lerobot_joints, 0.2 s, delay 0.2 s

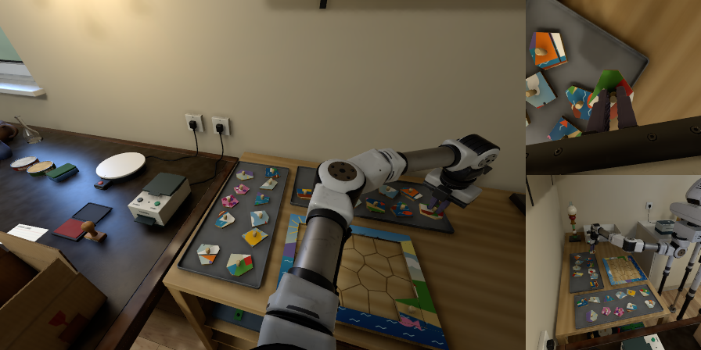R joints 6 97 91 62 88 80 -18, 787 -434 79, 15 -16 -98, -77 -64 -1, 11. Torso joints 557. Base. Camera 255 15 560, 77 14 -62, 18 -98 0
{"j1.pos": 6.4, "j2.pos": 96.9, "j3.pos": 91.2, "j4.pos": 62.3, "j5.pos": 87.8, "j6.pos": 80.3, "j7.pos": -18.4, "grip.pos": 10, "t1.pos": 556.6, "forward.pos": 0.0, "left.pos": 0.0, "turn_left.pos": 0.0}

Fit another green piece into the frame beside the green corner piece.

{"j1.pos": -3.9, "j2.pos": 94.1, "j3.pos": 85.3, "j4.pos": 79.0, "j5.pos": 83.4, "j6.pos": 83.7, "j7.pos": 18.9, "grip.pos": 0, "t1.pos": 558.6, "forward.pos": -0.1, "left.pos": -0.1, "turn_left.pos": 0.0}
